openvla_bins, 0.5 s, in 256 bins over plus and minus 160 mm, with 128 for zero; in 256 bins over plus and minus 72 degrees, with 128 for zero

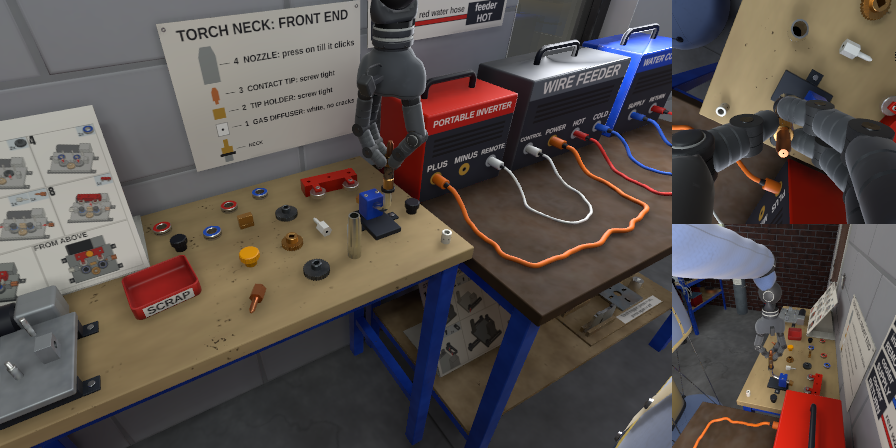R 89 -120 685, 4 80 61, -79 -35 51, 3, tips 0 -16 177, 15 4 176, -15 16 178. Base. Camera 1320, -3 -80 -60

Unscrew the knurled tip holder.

133 128 127 125 55 73 0 128 128 128 128 128 128 128 127 127 128 128 128
